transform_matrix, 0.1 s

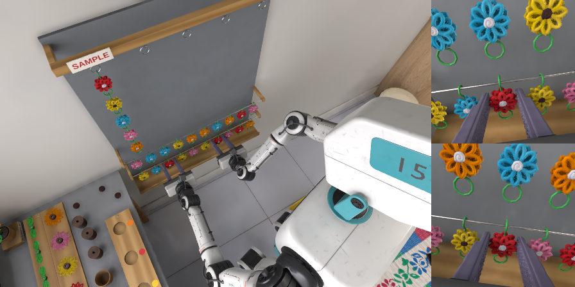R 612 -102 13, 90 -23 -38, -25 -97 0, 45. L 675 143 13, 90 -24 -38, -25 -97 0, 45. Base. Camera 144 354 1190, 34 -33 -88, -69 -73 0
right matrix: 0.365 -0.253 0.896 0.612 -0.097 -0.967 -0.234 -0.102 0.926 -0.002 -0.378 0.013; gripper: 0.045
left matrix: 0.366 -0.252 0.896 0.675 -0.091 -0.968 -0.235 0.143 0.926 0.005 -0.377 0.013; gripper: 0.045
base: 0.000 0.000 0.000

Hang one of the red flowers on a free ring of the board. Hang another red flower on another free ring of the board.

right matrix: 0.363 -0.254 0.897 0.593 -0.097 -0.967 -0.235 -0.097 0.927 -0.001 -0.375 0.022; gripper: 0.043
left matrix: 0.366 -0.253 0.896 0.655 -0.090 -0.968 -0.236 0.147 0.926 0.005 -0.377 0.022; gripper: 0.043
